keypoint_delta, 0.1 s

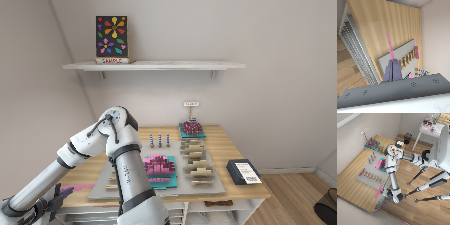R -414 513 248, -3 68 74, -2 -74 68, 0. Base. Camera 654, 0 49 87, 100 0 0

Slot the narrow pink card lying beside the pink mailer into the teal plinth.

R535477529502523472502533470 B500500500
